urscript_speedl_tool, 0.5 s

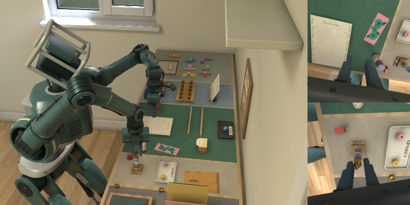R -88 1006 1167, 0 100 -1, 100 0 4, 22. L -10 937 1370, 0 100 0, -18 0 -98, 27. Base. Camera 1104, -1 54 84, 100 2 0

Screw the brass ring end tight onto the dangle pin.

speedl(in_tool([0.000, -0.001, 0.002, 0.00, 0.01, -1.63]), a=5) # right
rq_move(205) # right
speedl(in_tool([0.000, 0.000, 0.000, 0.00, 0.00, 0.00]), a=5) # left
rq_move(192) # left
set_base([0.000, 0.000, 0.000])
